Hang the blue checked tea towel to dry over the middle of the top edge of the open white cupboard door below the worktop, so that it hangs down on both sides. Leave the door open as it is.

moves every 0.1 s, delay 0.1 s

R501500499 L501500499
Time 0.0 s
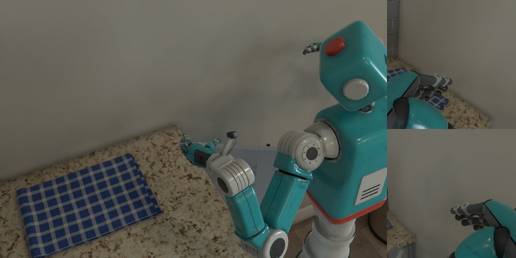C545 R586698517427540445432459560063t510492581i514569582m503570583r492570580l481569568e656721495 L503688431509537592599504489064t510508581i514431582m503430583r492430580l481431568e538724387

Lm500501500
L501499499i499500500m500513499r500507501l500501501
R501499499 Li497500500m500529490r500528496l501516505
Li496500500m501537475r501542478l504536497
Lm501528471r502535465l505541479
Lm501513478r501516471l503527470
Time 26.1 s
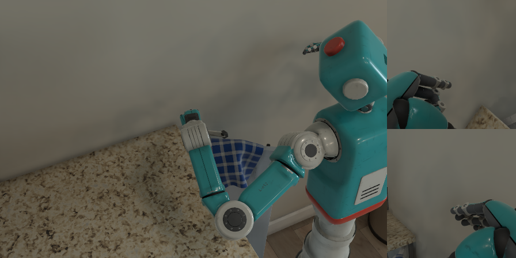C545 R586698517427540445432459560063t510492581i514569582m503570583r492570580l481569568e656721495 L499710467501589545519544412046t510507581i510433582m504471549r494474543l486474539e521711391

L489487499501495501500
L497494499
hold
hold
hold
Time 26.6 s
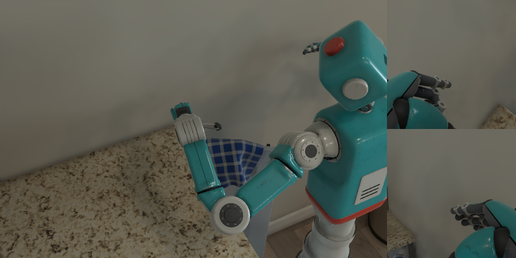C545 R586698517427540445432459560063t510492581i514569582m503570583r492570580l481569568e656721495 L494705466498589546524545414046t510507581i510432582m504471549r494474543l486474539e518708393

hold
hold
L502500500
hold
hold
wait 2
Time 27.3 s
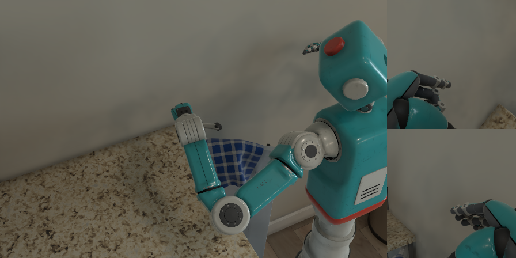C545 R586698517427540445432459560063t510492581i514569582m503570583r492570580l481569568e656721495 L494705467498589546524545414046t510507581i510432582m504471549r494474543l486474539e518708393

hold
hold
hold
hold
hold
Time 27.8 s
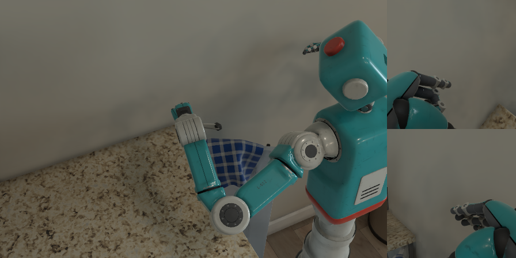C545 R586698517427540445432459560063t510492581i514569582m503570583r492570580l481569568e656721495 L494705467498589546524545414046t510507581i510432582m504471549r494474543l486474539e518708393

done
